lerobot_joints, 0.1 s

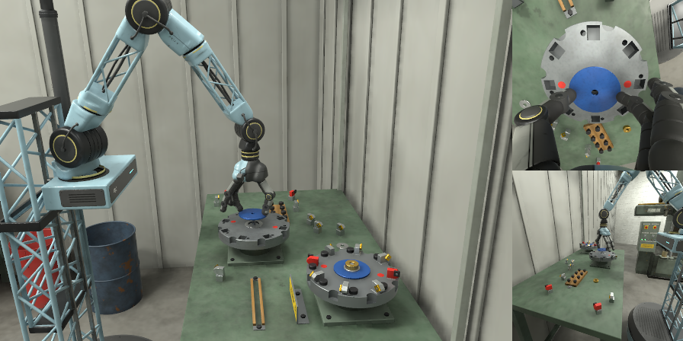R joints 19 32 23 119 -24 33 -134, 618 -1 1020, -1 -1 -100, -91 41 0, 71, tips 0 -51 176, 30 95 177, 0 44 178, -30 95 176. Torso joints 624. Base. Camera 631 -1371 1595, 0 95 -31, 100 -1 -3
{"j1.pos": 19.3, "j2.pos": 32.5, "j3.pos": 23.4, "j4.pos": 119.3, "j5.pos": -24.0, "j6.pos": 33.0, "j7.pos": -134.3, "grip.pos": 47, "thumb_x.pos": 0.0, "thumb_y.pos": -50.5, "thumb_z.pos": 176.4, "index_x.pos": 30.3, "index_y.pos": 94.6, "index_z.pos": 176.7, "middle_x.pos": 0.0, "middle_y.pos": 44.0, "middle_z.pos": 178.2, "ring_x.pos": -30.3, "ring_y.pos": 94.7, "ring_z.pos": 176.4, "t1.pos": 623.9, "forward.pos": 0.0, "left.pos": 0.0, "turn_left.pos": 0.0}

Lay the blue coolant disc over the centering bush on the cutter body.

{"j1.pos": 18.6, "j2.pos": 33.1, "j3.pos": 22.6, "j4.pos": 119.4, "j5.pos": -24.7, "j6.pos": 32.2, "j7.pos": -133.4, "grip.pos": 37, "thumb_x.pos": 0.0, "thumb_y.pos": -34.1, "thumb_z.pos": 174.0, "index_x.pos": 30.3, "index_y.pos": 94.5, "index_z.pos": 176.7, "middle_x.pos": 0.0, "middle_y.pos": 20.7, "middle_z.pos": 173.3, "ring_x.pos": -30.3, "ring_y.pos": 94.6, "ring_z.pos": 176.5, "t1.pos": 624.0, "forward.pos": -0.1, "left.pos": 0.0, "turn_left.pos": 0.0}
